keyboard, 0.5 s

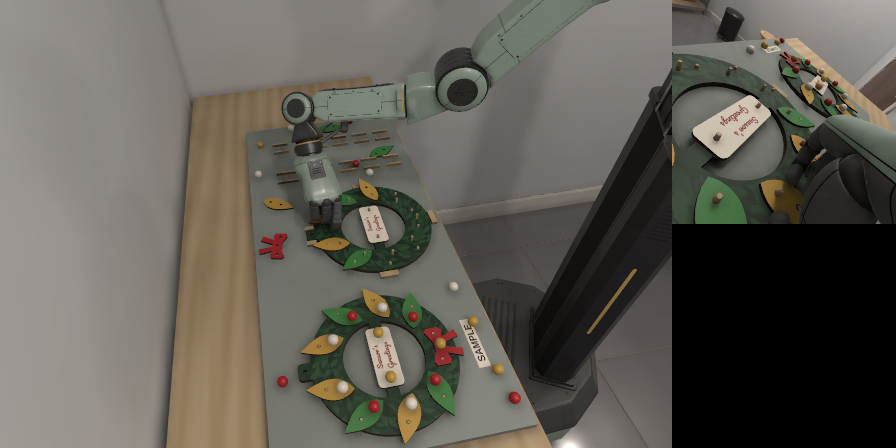R -40 754 741, 1 100 -3, 28 -3 -96, 18, tips 22 30 129, 23 81 131, 8 53 78, -14 51 69. Base. Camera 1636, -2 72 69, 100 3 0

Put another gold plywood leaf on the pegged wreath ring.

> z4 thumb 0 -5 1 index 0 7 1
